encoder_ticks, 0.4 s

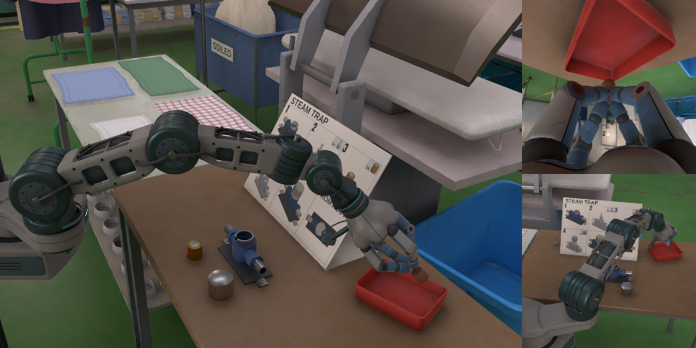R joints 42 -43 63 47 9 27 -41, 894 -143 110, 69 -12 -72, 62 61 49, 8, tips 0 -14 157, 14 0 157, 0 13 157, -14 0 157. Torso joints 560. Base. Camera 566 -1011 799, 3 87 -49, 100 -2 2
2523,1560,2763,2579,2146,2351,1582,8,0,-14,157,14,0,157,0,13,157,-14,0,157,560,0,0,2048

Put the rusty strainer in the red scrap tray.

2401,1725,2834,2470,2107,2493,1569,0,0,-10,155,6,0,154,0,7,153,-6,0,153,560,0,0,2048
